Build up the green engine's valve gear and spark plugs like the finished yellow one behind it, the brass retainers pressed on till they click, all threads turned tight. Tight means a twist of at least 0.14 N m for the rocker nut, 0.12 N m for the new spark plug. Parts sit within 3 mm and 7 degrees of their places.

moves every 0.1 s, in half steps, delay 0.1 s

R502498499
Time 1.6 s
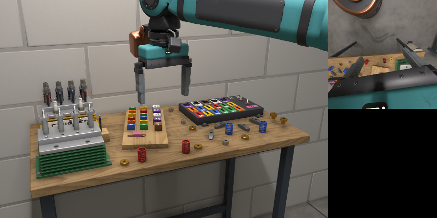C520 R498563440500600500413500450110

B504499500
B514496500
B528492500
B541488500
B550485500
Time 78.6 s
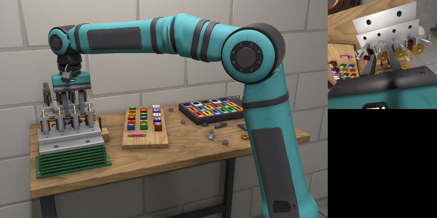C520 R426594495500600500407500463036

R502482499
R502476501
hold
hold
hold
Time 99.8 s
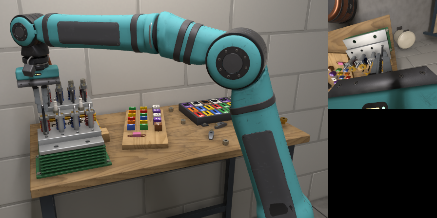C520 R409584475500600500407500464006

hold
R502510501
R502526501
R502544501
R502556499
R502554499
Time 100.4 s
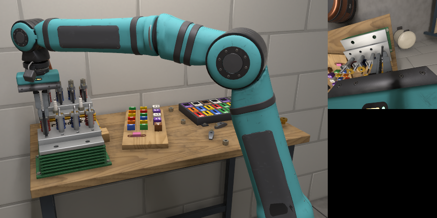C520 R409589475500600500407500464006

R502544499
R502528499
hold
hold
hold
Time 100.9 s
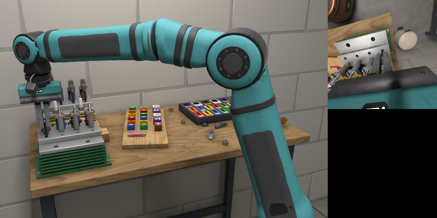C520 R409596475500600500407500464006

hold
R502498499500500500514
hold
hold
hold
hold
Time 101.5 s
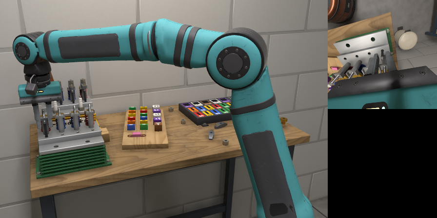C520 R409597475500600500407500464020

hold
R504476501
R504454501
R502424501
R502404501500500500504
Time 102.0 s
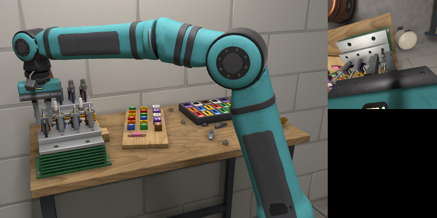C520 R409593475500600500407500464020

R504404507500504500500
R508420521500512500500
R512452552500530500500
R518482580500548500500
R522514609500564500500
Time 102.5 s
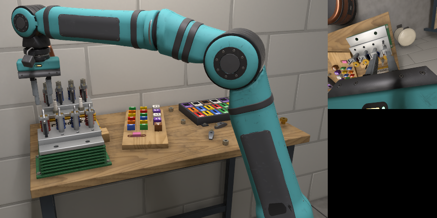C520 R410579479500600500404500472024

R526540629500574500500
R526562635500578500500
R527576633500576500500
R524584616500566500500
R520588594501554498500
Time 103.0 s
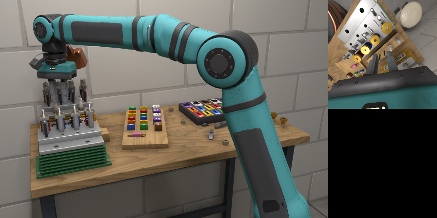C520 R414588504500600500402500521024

R515582561502536499500
R509566534
R508542515502508501500
hold
hold
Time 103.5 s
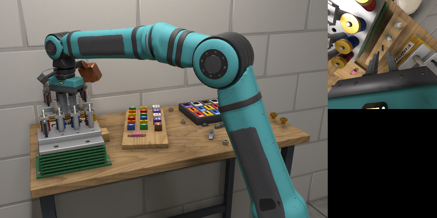C520 R416603514500600500408500540024

hold
hold
hold
R501516498
R501534498
R501546498
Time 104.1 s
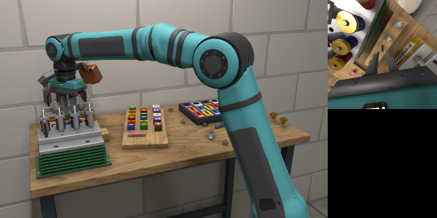C520 R416604514500600500408500540024

R502546499
R502532499
hold
hold
hold
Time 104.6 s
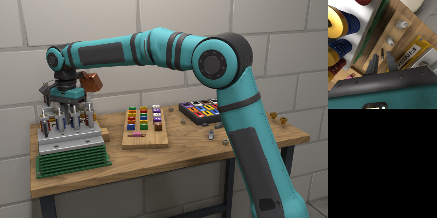C520 R416611514500600500408500540024

R502498499500500500476
hold
hold
hold
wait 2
R502476499
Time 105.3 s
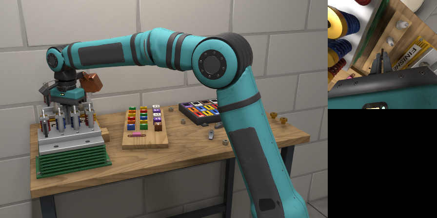C520 R416612514500600500408500540007

R502450499
R504410495500498500500
R504376487500492500500
R506352466500478500500
R509342442500464500500
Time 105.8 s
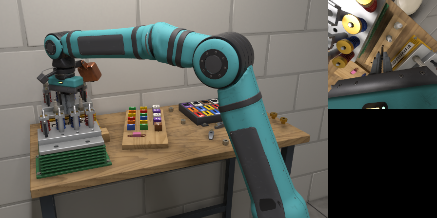C520 R416598513500600500407500538007

R513346416500448500500
R516356398500436500500
R517370388498428499500
R516386384498426501500
R516416390498430501500
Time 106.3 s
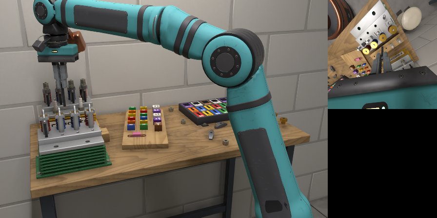C520 R418571496500600501400500501007

R515452402499438502500
R512500426500452500500
R509546448500468500500
R507584471498482499500
R505606485
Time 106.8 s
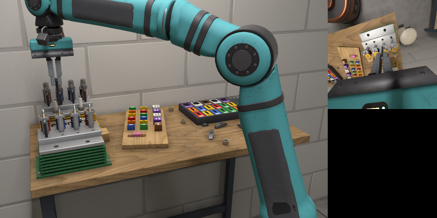C520 R420569480500600500406500465007

R504600493
R503580497
R504548499
hold
hold
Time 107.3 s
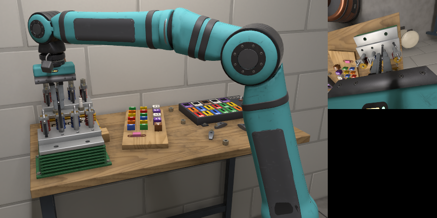C520 R420584479501600500407500464007

hold
R502498499
hold
R502500499
R502510499
R502526499
R502544499
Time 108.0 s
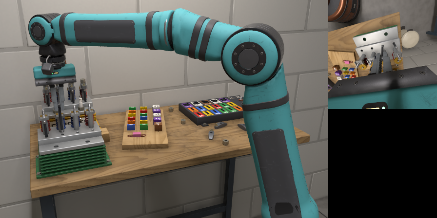C520 R420585479500600500407500464007

R502556499
R502554499502500501500
R502544499
R502526499
hold
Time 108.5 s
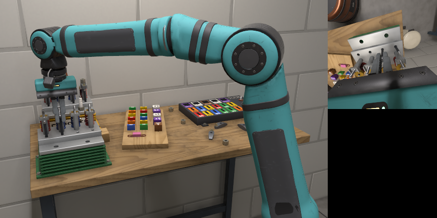C520 R420595479500600500407500464007

hold
hold
hold
R502498501499500502514
hold
hold
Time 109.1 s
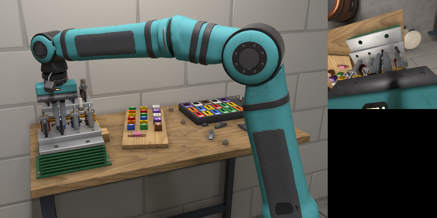C520 R420597479500600500407500464008

R504496499500500500500
hold
hold
R502498499
hold
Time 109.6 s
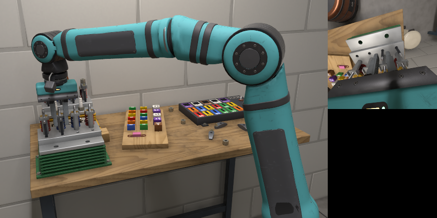C520 R420596479500600500407500464021

hold
R502478499
R502456499
R502424499
R502404501500500500504
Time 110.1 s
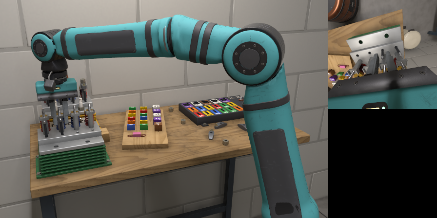C520 R420595479500600500407500464021

R503404509500504500500
R506420523500512500500
R508450548500530500500
R511482576500546500500
R514514606500564500500
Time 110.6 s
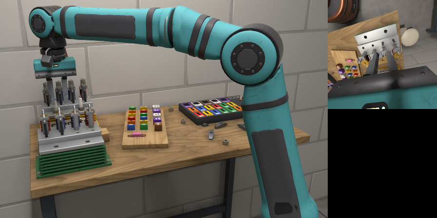C520 R420578483500600500404500472025

R517542626500574500500
R518562635500578500500
R517576630500578500500
R516586613500568500500
R513590589502554499500
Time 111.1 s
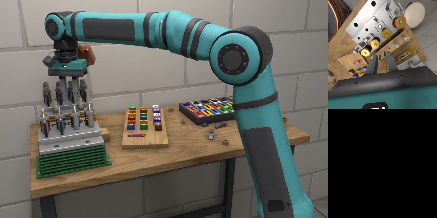C520 R423587505500600500401500516025

R509580559502536499500
R507566533
R504542514
hold
hold
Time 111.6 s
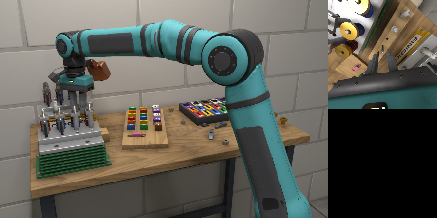C520 R424602517500600500408500540025

hold
hold
hold
R502516499
R502534501
R502546501
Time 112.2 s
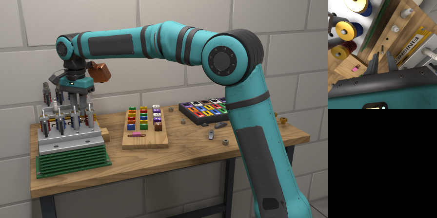C520 R424603517500600500408500540025

R502546501
R504532499
hold
R502504499
hold
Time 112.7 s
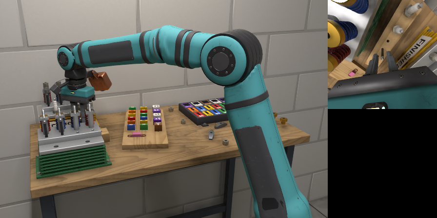C520 R424611517500600500408500540025

R502498499499500502476
hold
hold
R502496501500500500500
hold
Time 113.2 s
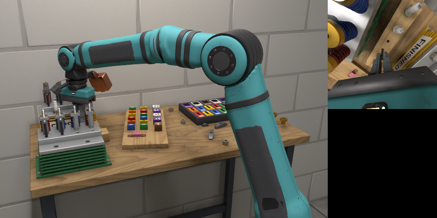C520 R424612517500600500408500540007

hold
R502496499
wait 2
R502476499
R502450499
R503408497500498500500
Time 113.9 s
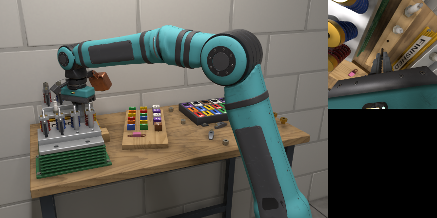C520 R424610517500600500408500540007

R505374491500494500500
R509350471500482500500
R513342450500468500500
R517344424500450500500
R522354404500438500500
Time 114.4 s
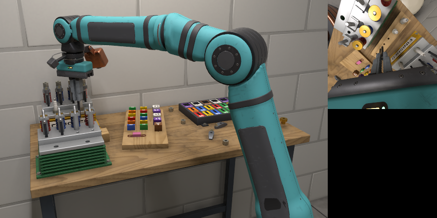C520 R425586512500600500405500530007

R524370390498428499500
R527388383498424501500
R525418388498426501500
R523452401499434502500
R518502424500450500500
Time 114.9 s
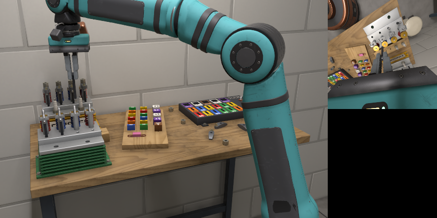C520 R429564492500600500402500483007

R514548448500466500500
R509588471
R506608487
R504600495
R503580497
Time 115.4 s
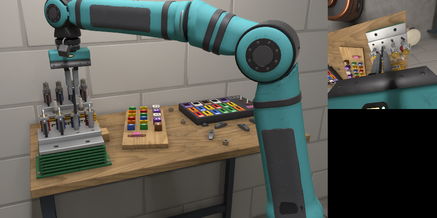C520 R431578483500600500407500464007

R503548497
R504524499
hold
hold
R502498499
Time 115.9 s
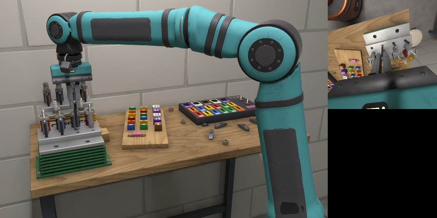C520 R431584483500600500407500464007

hold
R502498499
R502510499500498500500
R502526499
R502544499
R502556501
R504554499
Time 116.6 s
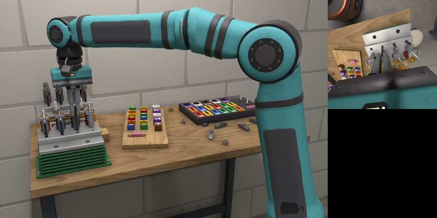C520 R431588483500600500407500463007

R502544501
R504528499
hold
hold
hold
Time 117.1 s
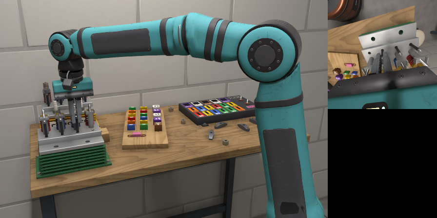C520 R431596483500600500407500463007

hold
R502498499500500500514
hold
hold
hold
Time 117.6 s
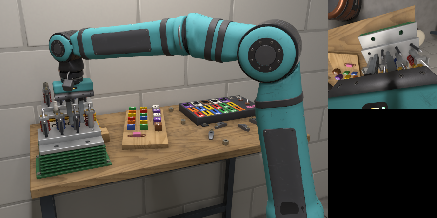C520 R431597483500600500407500463021

hold
hold
R502474501
R502448501
R502416499
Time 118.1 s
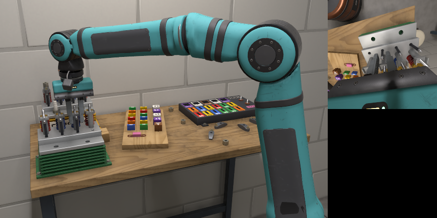C520 R431595483500600500407500463021

R502396501499502502504
R504404516500506500500
R506428537500512500500
R505472573500522500500
R506514606500532500500
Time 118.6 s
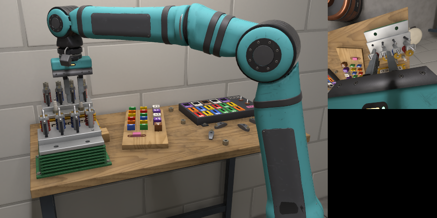C520 R431579486500600500406500467025

R506550633500540500500
R509576645500544500500
R509590638500542500500
R508596619500536500500
R506590583502526501500
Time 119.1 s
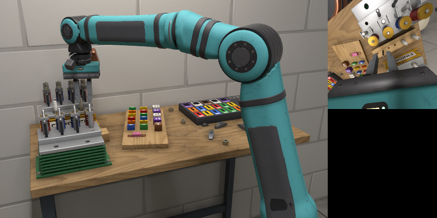C520 R432593514500600499400500495025

R506576550502516501500
R505548525
R503524509
hold
hold
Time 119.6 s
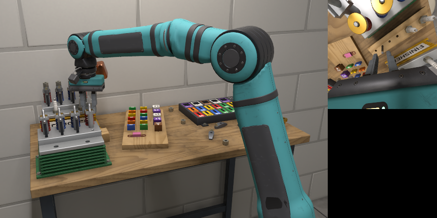C520 R432603520500600500400500502025

hold
hold
R502516499
R502534499
R502546499
R502544499
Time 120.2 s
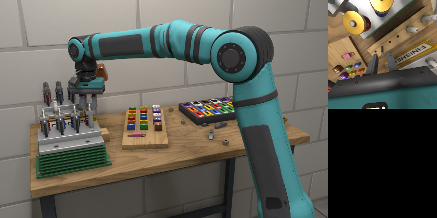C520 R432606520500600500400500502025

R502530499
R502516499
hold
hold
hold
